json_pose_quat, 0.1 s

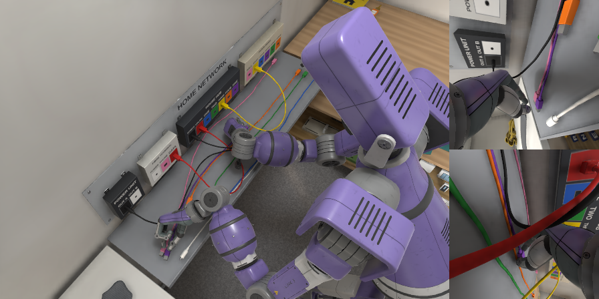R 545 -148 14, -5 -75 -66, 100 -7 0, 8, tips 15 30 125, 15 63 125, 6 43 75, -10 40 66. L 481 360 47, -15 74 -66, -98 -19 0, 0, tips 15 -37 124, 16 -56 126, 6 -43 74, -10 -40 66. Base. Camera 100 543 1077, 35 -45 -82, -82 -58 -3
{"right": {"position": [0.545, -0.148, 0.014], "rotation": [0.282, 0.664, 0.622, -0.304], "gripper": 0.008, "thumb": [0.015, 0.030, 0.125], "index": [0.015, 0.063, 0.125], "middle": [0.006, 0.043, 0.075], "ring": [-0.010, 0.040, 0.066]}, "left": {"position": [0.481, 0.360, 0.047], "rotation": [0.261, -0.704, 0.579, 0.318], "gripper": 0.000, "thumb": [0.015, -0.037, 0.124], "index": [0.016, -0.056, 0.126], "middle": [0.006, -0.043, 0.074], "ring": [-0.010, -0.040, 0.066]}, "base": [0.000, 0.000, 0.000]}

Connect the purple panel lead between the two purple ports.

{"right": {"position": [0.545, -0.149, 0.014], "gripper": 0.010, "thumb": [0.017, 0.029, 0.125], "index": [0.015, 0.064, 0.125], "middle": [0.006, 0.043, 0.074]}, "left": {"position": [0.484, 0.349, 0.040], "rotation": [0.263, -0.703, 0.578, 0.320], "thumb": [0.016, -0.036, 0.124], "index": [0.016, -0.058, 0.126]}}
